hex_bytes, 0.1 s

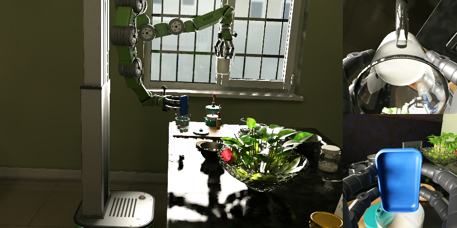R 78 428 1916, 80 -5 -60, -60 0 -80, 54, tips 18 -36 146, 18 35 146, -18 35 146, -18 -36 146. L 321 193 2248, 0 100 0, 50 0 -86, 65, tips 19 42 146, 18 -39 146, -18 -40 146, -18 43 146. Base. Camera 1354, 1 24 97, 100 -4 0

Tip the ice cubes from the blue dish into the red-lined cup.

800800800800800800AF080080080080080080080080080080080080080080080080080080099D800800800800800800800800800800800800800800800
